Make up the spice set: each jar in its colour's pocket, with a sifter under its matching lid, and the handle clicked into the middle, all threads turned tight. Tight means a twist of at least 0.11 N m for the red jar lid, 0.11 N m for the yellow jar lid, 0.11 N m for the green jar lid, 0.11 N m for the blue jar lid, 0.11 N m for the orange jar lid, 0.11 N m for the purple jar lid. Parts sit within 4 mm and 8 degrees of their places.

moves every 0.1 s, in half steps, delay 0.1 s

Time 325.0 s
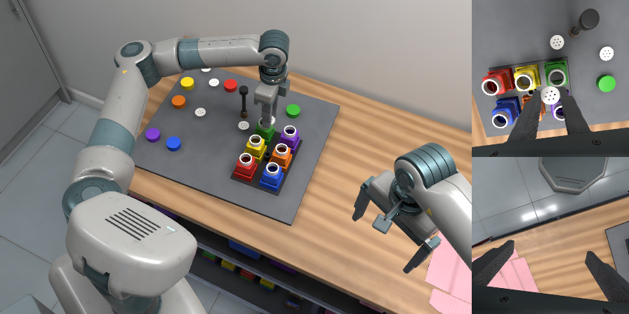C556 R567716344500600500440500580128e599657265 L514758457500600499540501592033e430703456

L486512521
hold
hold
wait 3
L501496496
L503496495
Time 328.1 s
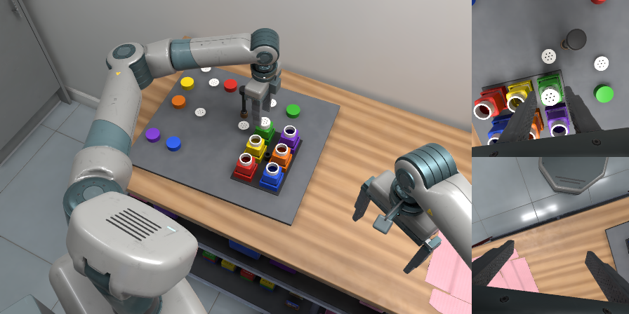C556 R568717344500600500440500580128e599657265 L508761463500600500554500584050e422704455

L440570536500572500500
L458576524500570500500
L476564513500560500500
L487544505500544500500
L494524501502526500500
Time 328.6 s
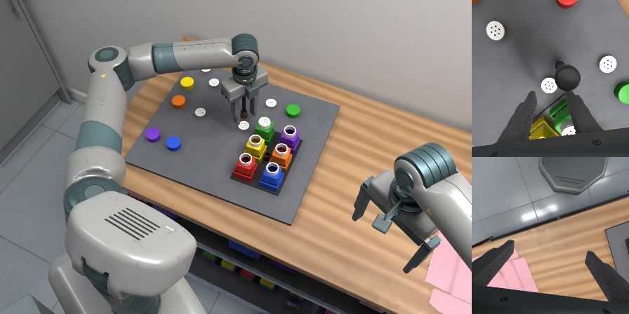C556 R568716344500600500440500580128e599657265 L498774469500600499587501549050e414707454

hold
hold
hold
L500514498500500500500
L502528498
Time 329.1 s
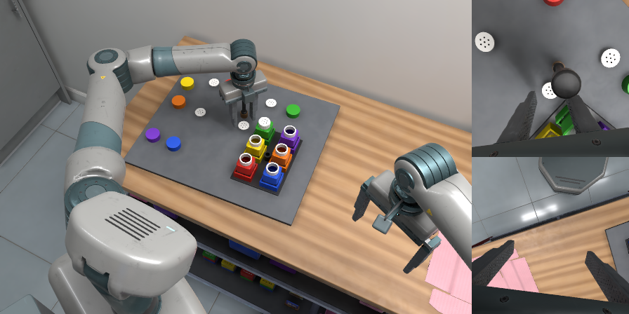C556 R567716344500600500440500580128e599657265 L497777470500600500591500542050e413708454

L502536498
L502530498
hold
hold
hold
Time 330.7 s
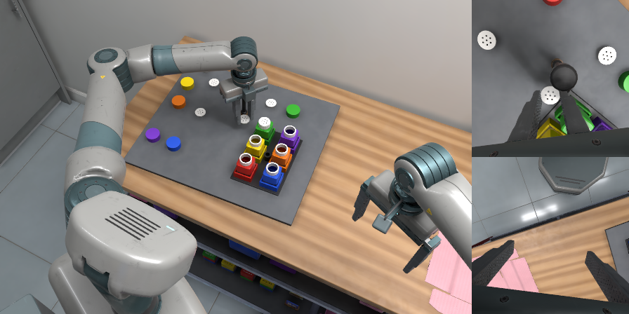C556 R567716344500600500440500580128e599657265 L498768467500600500591500542032e414704455

L548422377
L556454357
L562482344
L562496344
L555510357
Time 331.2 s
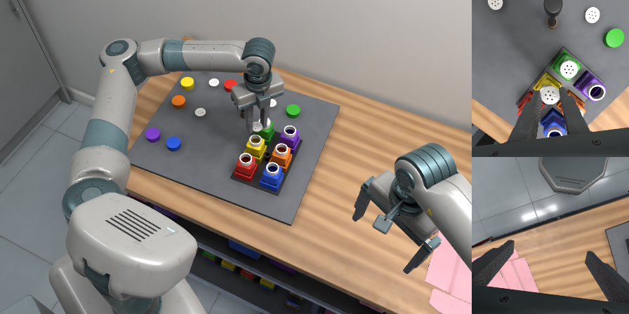C556 R568716344500600500440500580128e599658265 L508755444500600501591500542032e425702456

L544516380
L531520415
L520520445e536510495
L509514472
hold
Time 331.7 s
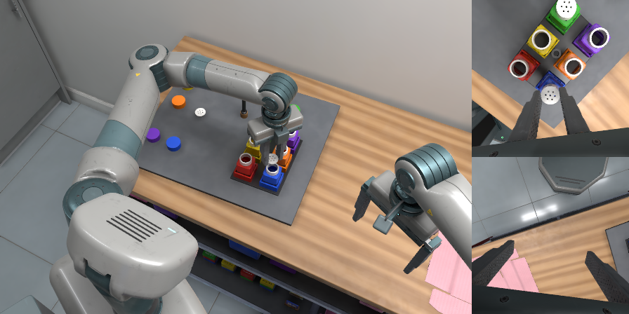C556 R568716344500600500440500580128e599657265 L517759420500600500591500542032e441705454

hold
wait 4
L498498500
hold
hold
hold
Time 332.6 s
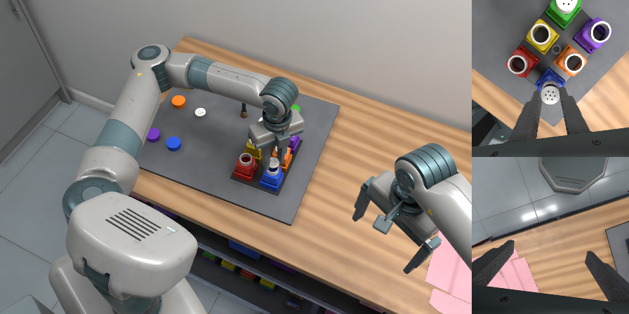C556 R568716344500600500440500580128e599657265 L517759420500600500591500542032e441705454

L500508498
L499518496
L499526496
L499528496
hold
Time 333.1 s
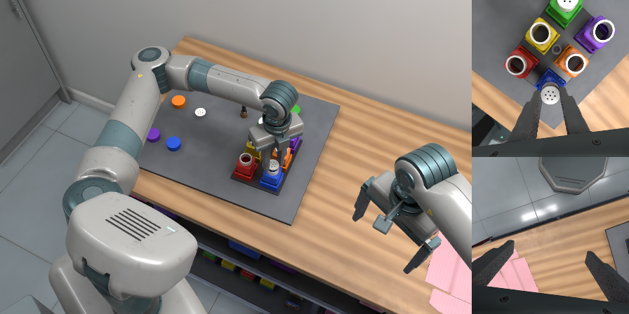C556 R568716344500600500440500580128e599657265 L517763419500600500591500542032e441707454

L500510498
hold
hold
hold
L498498498500500500514
hold
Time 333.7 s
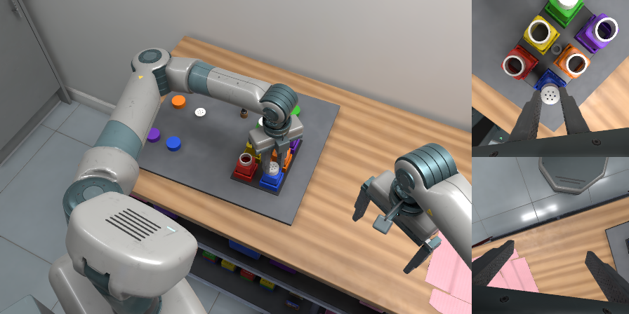C556 R568716344500600500440500580128e599657265 L518765419500600500591500542032e441708454

hold
hold
L500496498
L500484502
L500468512500500500504
L501458547500498500500
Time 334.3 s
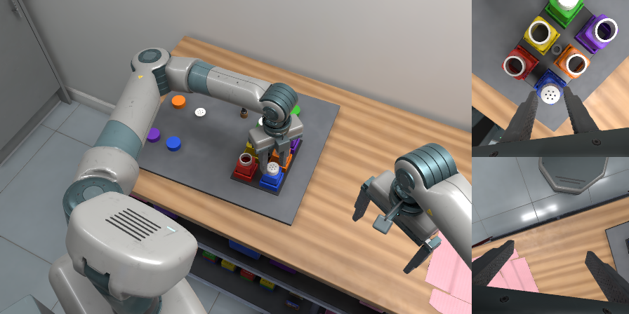C556 R568716344500600500440500580128e599657265 L517763420500600500591500542046e441707454

L500458587
L502466628502496498500
L502478650502494500500
L502490662502494500500
L503500666502494500500
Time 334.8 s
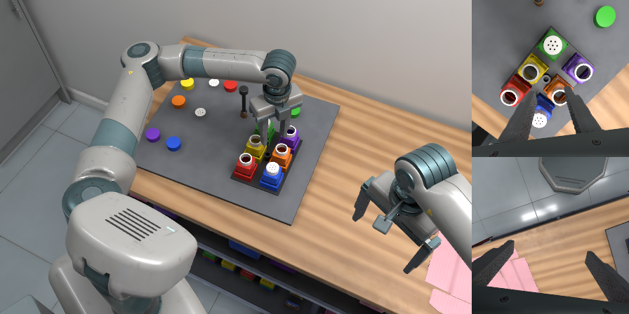C556 R567716344500600500440500580128e599657265 L518757445500600499590500544050e435703455

L503514666502494500500
L503526664502494500500e518498499
L501544657502494500500
L503560644504494499500
L501572616504494499500
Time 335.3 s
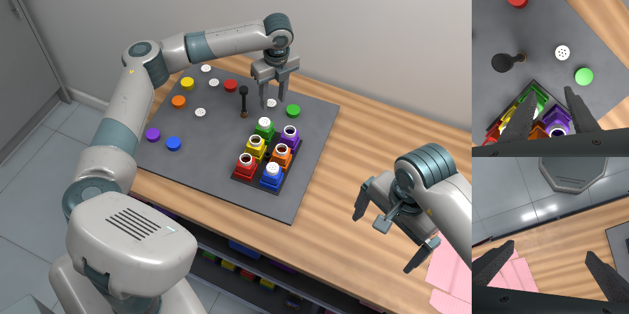C556 R568716344500600500440500580128e599657265 L519762477500600498588501548050e436703455

L500576586504494499500
L500564553
L500548531
L502526512
hold
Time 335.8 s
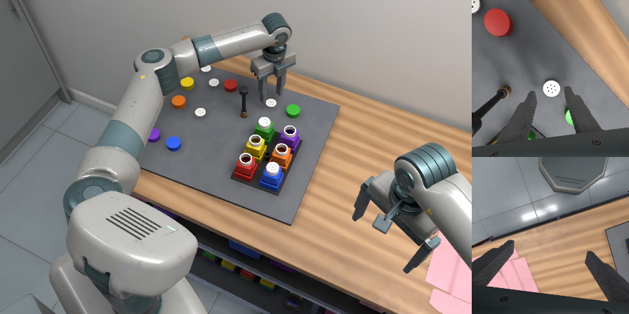C556 R567716344500600500440500580128e599657265 L519776492500600499586501551050e443708454

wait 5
L499496496
hold
hold
L501512496
L501528496
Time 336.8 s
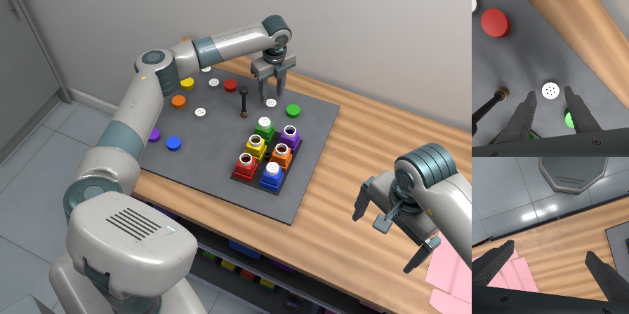C556 R568716344500600500440500580128e599657265 L519777492500600500586500551050e443709454

L501536496
L500530498
L500516498
hold
hold
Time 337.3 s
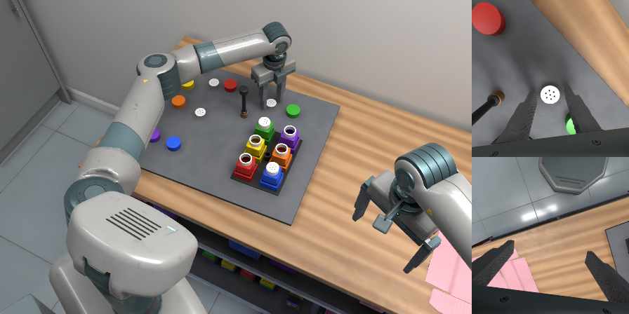C556 R568716344500600500440500580128e599657265 L519783492500600500586500550050e443712453

L499496496500498500479
hold
hold
hold
L500494498
L499480496
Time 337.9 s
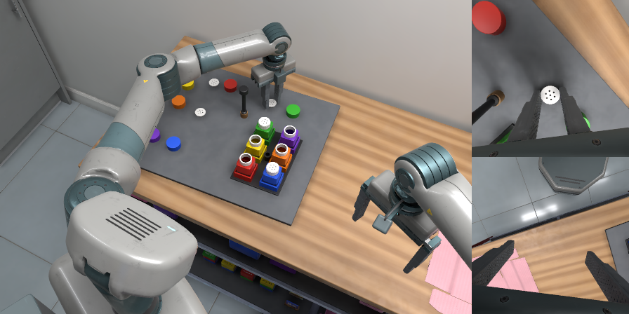C556 R568716344500600500440500580128e599657265 L519783492500600500586500551033e443712453

L499458492
L492426471e483464507
L484400446
L472390414
L465396389
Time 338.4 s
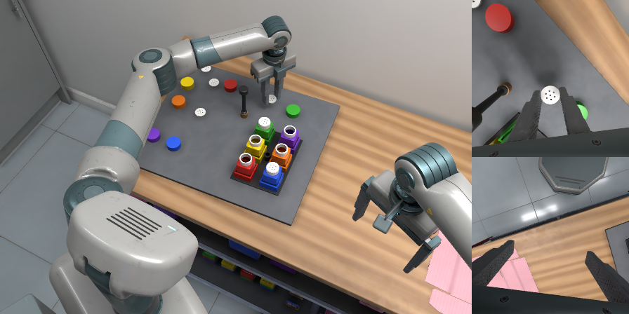C556 R568716344500600500440500580128e599657265 L518770487500600501586500551033e437705455

L459412369
L457430358
L453452348
L450470345
L450492345e463502499
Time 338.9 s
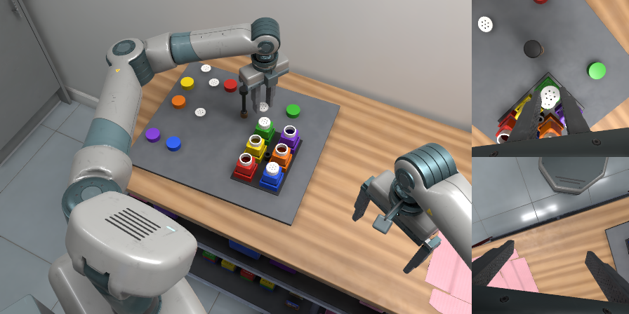C556 R568716344500600500440500580128e599657265 L509755460501600501586499551033e424701456

L453508350e473506499
L459520367e486508499
L465528391
L475524419
L484518446498500500500
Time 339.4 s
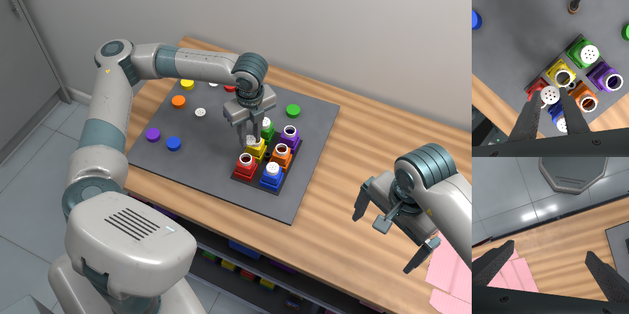C556 R568716344500600500440500580128e599657265 L500757432500600501586500551033e420703455

L492508469
hold
hold
hold
hold
